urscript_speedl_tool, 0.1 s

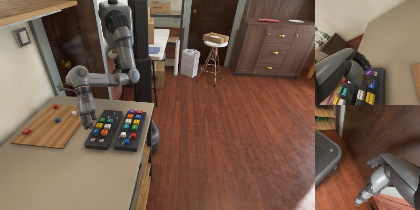R -395 900 1676, 23 97 8, -90 25 -35, 96, tips 17 -13 122, 29 106 123, 6 107 125, -18 107 121. L -313 557 636, 0 100 -4, -45 4 89, 22, tips 17 -27 123, 25 -66 125, 6 -66 124, -13 -42 57. Base. Camera 1468, 0 58 82, 100 -1 0

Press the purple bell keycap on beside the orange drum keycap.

speedl(in_tool([0.000, 0.000, 0.000, 0.00, 0.00, 0.00]), a=5) # right
rq_move(0) # right
set_thumb([0.000, 0.000, 0.000]) # right
set_index([0.000, 0.000, 0.000]) # right
set_middle([0.000, 0.000, 0.000]) # right
set_ring([0.000, 0.000, 0.000]) # right
speedl(in_tool([-0.043, -0.094, 0.026, -0.01, -0.03, -1.58]), a=5) # left
rq_move(234) # left
set_thumb([0.000, 0.000, 0.000]) # left
set_index([0.000, 0.000, 0.000]) # left
set_middle([0.000, 0.000, 0.000]) # left
set_ring([0.000, 0.000, 0.000]) # left
set_base([0.000, 0.000, 0.00])
